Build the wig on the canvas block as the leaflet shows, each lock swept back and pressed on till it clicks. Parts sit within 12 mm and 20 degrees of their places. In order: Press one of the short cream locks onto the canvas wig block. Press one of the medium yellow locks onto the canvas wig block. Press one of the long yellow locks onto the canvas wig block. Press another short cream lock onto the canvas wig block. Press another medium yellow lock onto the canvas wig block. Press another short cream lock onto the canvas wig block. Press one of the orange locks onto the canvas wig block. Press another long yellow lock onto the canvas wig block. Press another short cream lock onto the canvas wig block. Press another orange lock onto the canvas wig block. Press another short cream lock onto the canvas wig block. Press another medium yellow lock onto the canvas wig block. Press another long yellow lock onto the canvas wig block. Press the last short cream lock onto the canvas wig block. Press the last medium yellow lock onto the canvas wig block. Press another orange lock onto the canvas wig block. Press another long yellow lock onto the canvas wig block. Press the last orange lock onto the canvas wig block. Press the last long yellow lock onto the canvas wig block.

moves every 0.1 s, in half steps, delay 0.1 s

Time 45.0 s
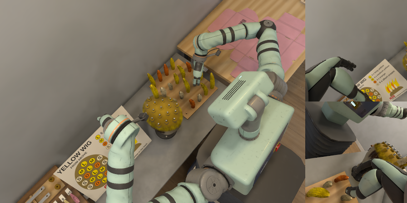C565 R528779402500600499466499406028t512519605i520559606m506560605e605736436 L447690312500600500579500439081t513510603i518411604m503410605e462687236

R526554519
R516536510
R506516503
hold
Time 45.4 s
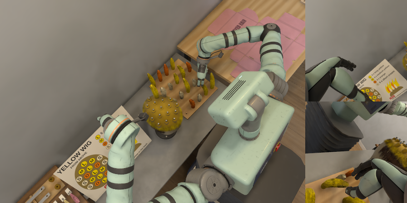C565 R531788405500600500468500405028t512519605i520559606m506560605e608739435 L447690312500600500579500439081t513510603i518411604m503410605e462687236

hold
hold
hold
R504508498
R508522497500502500500
